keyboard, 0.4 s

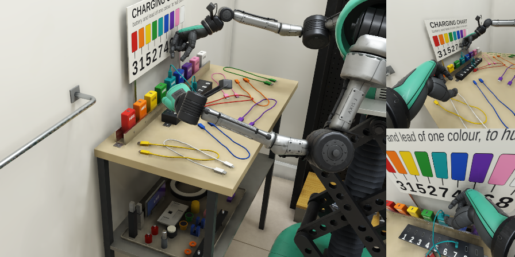R -31 584 1525, -32 78 -54, -90 -6 44, 12, tips 15 29 124, 15 67 126, 7 44 70, -10 41 63, -21 39 57. L 11 581 1122, 20 79 59, 53 42 -74, 14, tips 15 -26 125, 15 -67 125, 6 -44 75, -10 -40 66, -22 -39 59. Base. Camera 744, 2 50 87, 100 -4 0

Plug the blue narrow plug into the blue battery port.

R> d56 r24 s4 i1 q2 j1 middle 0 -1 2 ring 0 0 2 little 0 -1 2
